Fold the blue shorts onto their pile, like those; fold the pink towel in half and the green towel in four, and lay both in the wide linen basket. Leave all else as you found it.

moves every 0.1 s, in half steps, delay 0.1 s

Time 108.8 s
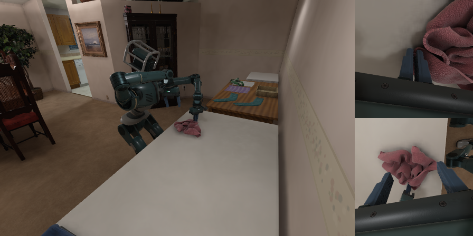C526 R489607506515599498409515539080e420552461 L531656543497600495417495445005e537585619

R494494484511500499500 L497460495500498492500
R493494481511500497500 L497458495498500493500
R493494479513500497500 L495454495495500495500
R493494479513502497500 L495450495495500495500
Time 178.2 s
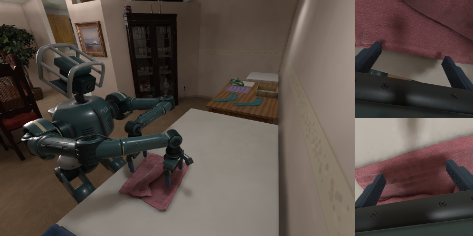C526 R492651392500600500456500410109e422588366 L443651416500600500465500406110e481591480

R503538505500494500500 L497534495500494500500
R503538503 L499534498500496500500
R501534502500496500500 L499532498500496500500
R500522500 L500520500
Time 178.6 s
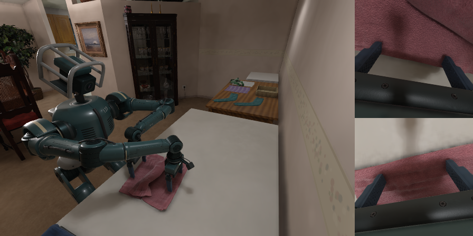C526 R492658393500600500459500409109e423591367 L443657415500600500469500405110e481594479

L500508500
hold
hold
R502506499498500499500
R507506498499500498500 L498504501
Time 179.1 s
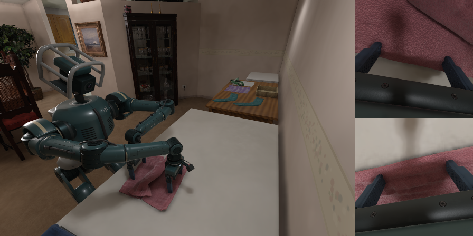C526 R492661393500600500460500408109e423593367 L443660414500600500470500404110e481596478

R509504496
R510504494499500498500 L498506501500502500500
R510506494499500498500 L497506503
R512504493499500498500 L495504503
